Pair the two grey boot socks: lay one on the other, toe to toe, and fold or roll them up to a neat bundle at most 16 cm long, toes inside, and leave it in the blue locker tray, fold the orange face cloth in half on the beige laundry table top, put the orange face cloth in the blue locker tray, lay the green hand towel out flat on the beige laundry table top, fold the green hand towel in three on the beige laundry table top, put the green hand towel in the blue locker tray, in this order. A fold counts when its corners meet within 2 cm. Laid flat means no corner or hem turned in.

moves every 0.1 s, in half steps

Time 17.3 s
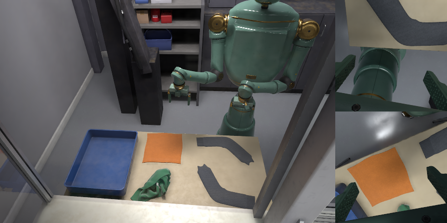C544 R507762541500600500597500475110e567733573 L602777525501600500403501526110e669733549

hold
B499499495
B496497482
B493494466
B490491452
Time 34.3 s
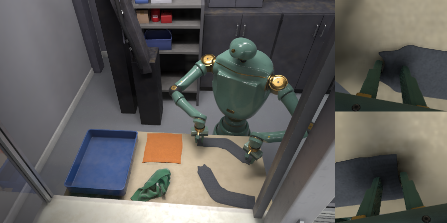C544 R539835522501600500400501501029e501771583 L617836481499600500442499581029e688769487

R508512503500500504490 L495504508498500498490
R510512503 L495504508
R508514503502500502491 L495504508500500500491
R510514503 L495504510
R510512503502500500495 L495504508500500500495
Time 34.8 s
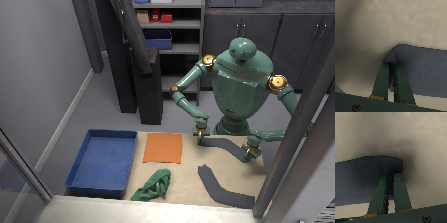C544 R541835522500600500400500501010e502771582 L616836483500600500442500581009e687770487

R512512503502500500495 L493504507500500498495
R512512503 L493504507
hold
R504512502
R502512502500500500490 L500504502
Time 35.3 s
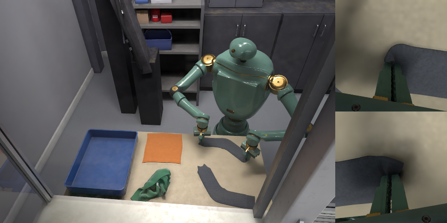C544 R543835522500600500400500501004e503771581 L615836484500600500442501581003e686770486

hold
hold
R504480502502502500500 L500472498500502500500
R506448505502504500500 L501440494500504500500
R510426503500506500500 L501422488500506500500
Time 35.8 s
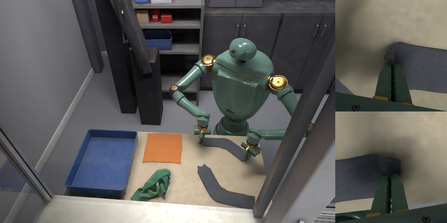C544 R543830522500600500400500503004e501767580 L614830483500600500443500582003e686767485

R518422506500510500500 L502422482500510500500
R529422509502518500500 L503422466500518500500
R543424510502526500500 L504424450500526500500
R559444511502534500500 L501446440500534498500
R571466512502540500500 L496468429500540498500
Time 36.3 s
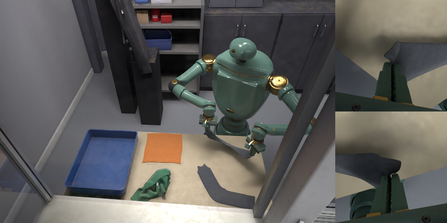C544 R554810524500600500403500523004e502753574 L615810472500600500461500592003e686758483

R581482511502544500500 L491482423500544500500
R590492508502546500500 L489492423498546500500
R594498502500548500500 L486498427498548500500
R599500497500550500500 L482500430498548500500
R601500493500548500500 L480500436498548500500
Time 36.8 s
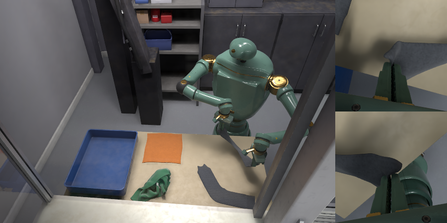C544 R578808525499600500422499563004e516745560 L611808452500600501504499600003e677759480

R602498487500548498500 L477502444496548500500
R600500481500546498500 L476504452496546500500
R598506479500544500500 L476506458498544500500
R578522479498538500500 L473522466498538500500
R550536482498530498500 L468540475496528502500
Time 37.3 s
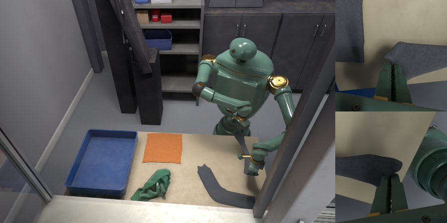C544 R604811519499600501454499589004e540742548 L604810439500600501545499589003e663762479

R515550489498520498500 L461554487496518500500
R482556498 L456556494498508500500
R466552503 L458554498
R463544505 L460546500
R463542507500502500500 L462542501
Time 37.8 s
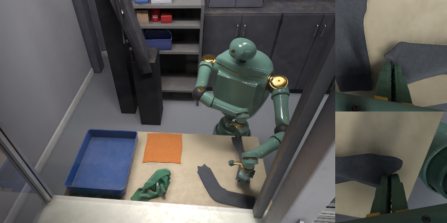C544 R601824518500600500462500592004e538751549 L594824437500600501552499585003e650768482

R461540507 L460542500
R461540507500500500500 L460542500
R465538507 L464538499
R480522504 L478522500
hold
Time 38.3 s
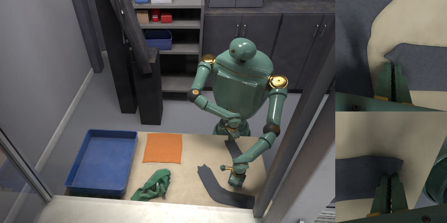C544 R591834520500600500462500593004e531757553 L584834437500600501552499585003e637770486

hold
L502500500
hold
R500500502500500500522 L500500500500500500523
hold
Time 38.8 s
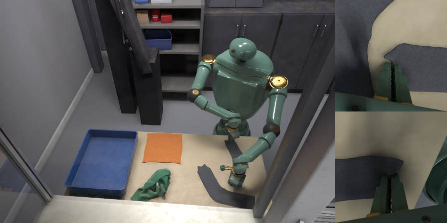C544 R592834520500600500462500593004e532757553 L584835437500600500552500585015e637770486

hold
hold
R500496502 L500496500
R497482508 L497480494
R493462513500500500518 L491462487500500500518
